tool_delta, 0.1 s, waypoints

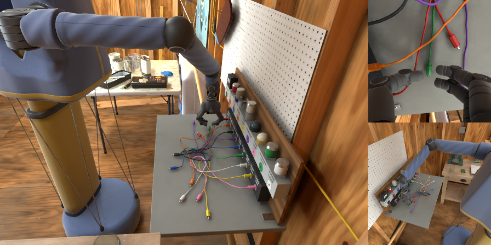R 162 797 1209, 0 100 7, -99 -1 14, 21, tips 0 -23 159, 15 21 160, -15 21 160. Base. Camera 837, 1 54 84, 100 -1 0

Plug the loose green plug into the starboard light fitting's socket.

R508498527500500501499t500500500i500500500m500501500 B500500500
